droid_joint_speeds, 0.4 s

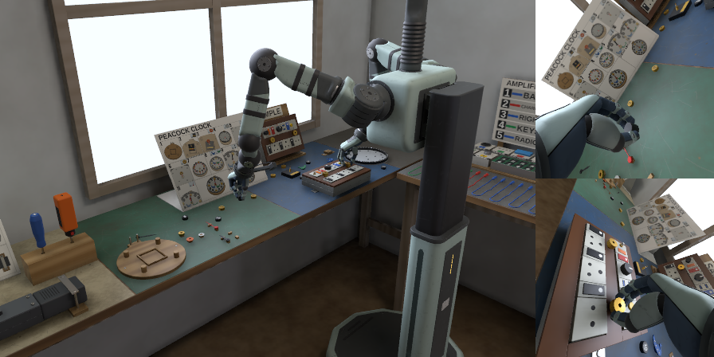R joints 110 9 -13 116 -45 21 -71, 411 -177 64, 0 1 -100, 66 75 0, 14, tips 11 26 104, 21 53 105, 5 52 104, -8 35 47. L joints 125 33 -34 114 -42 16 -58, 410 398 110, 0 0 -100, -98 19 0, 11, tips 12 -27 104, 19 -49 105, 5 -51 105, -8 -36 47. Torso joints 814. Base. Camera -725 1293 800, 68 -61 -40, -67 -74 -2

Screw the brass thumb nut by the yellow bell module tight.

[0.08, -0.28, 0.45, 0.34, 1.23, 1.04, 1.97, 0.99, 0.000, -0.002, 0.000, 0.000, 0.000, 0.000, -0.001, 0.003, 0.000, 0.000, 0.002, -0.002, -0.01, 0.01, 0.01, 0.00, 0.00, 0.01, 0.00, 1.00, 0.000, 0.000, 0.000, 0.000, 0.000, 0.000, 0.000, 0.000, 0.000, 0.000, 0.000, 0.000, 0.003, 0.000, 0.000, 0.000]
